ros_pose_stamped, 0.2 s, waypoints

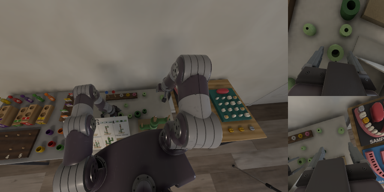R 411 -324 288, 40 -16 -90, -35 -94 1, 78. L 444 42 48, -2 -38 -93, -99 10 -2, 78. Base. Head -20 57. Camera 9 -25 945, 51 -19 -84, -34 -94 0
right_pose: {position: {x: 0.4106, y: -0.3240, z: 0.2882}, orientation: {x: 0.960, y: -0.171, z: 0.216, w: 0.045}}
right_gripper: {position: 0.0782}
left_pose: {position: {x: 0.4438, y: 0.0419, z: 0.0477}, orientation: {x: 0.658, y: -0.728, z: 0.134, w: 0.137}}
left_gripper: {position: 0.0779}
base: {forward: 0.0000, left: 0.0000, turn_left: 0.000}
head: {pan: -0.351, tilt: 0.990}

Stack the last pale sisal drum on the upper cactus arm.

right_pose: {position: {x: 0.4102, y: -0.3239, z: 0.2882}, orientation: {x: 0.960, y: -0.171, z: 0.217, w: 0.046}}
left_pose: {position: {x: 0.4436, y: 0.0418, z: 0.0374}, orientation: {x: 0.664, y: -0.723, z: 0.134, w: 0.137}}
base: {forward: 0.0001, left: -0.0001, turn_left: 0.001}
head: {pan: -0.343, tilt: 0.990}
